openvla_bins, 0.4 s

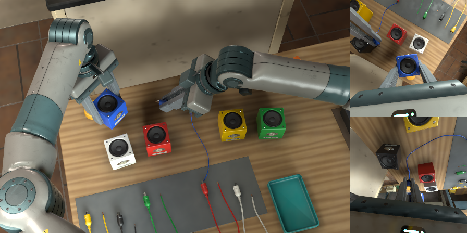R -20 -32 1145, -54 26 80, -21 88 -43, 13. L -163 -20 1133, 16 53 84, -62 71 -33, 60. Camera 1110, -2 -44 -90

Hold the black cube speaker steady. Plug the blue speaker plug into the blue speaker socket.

126 129 131 128 128 128 0 150 116 151 127 100 70 97
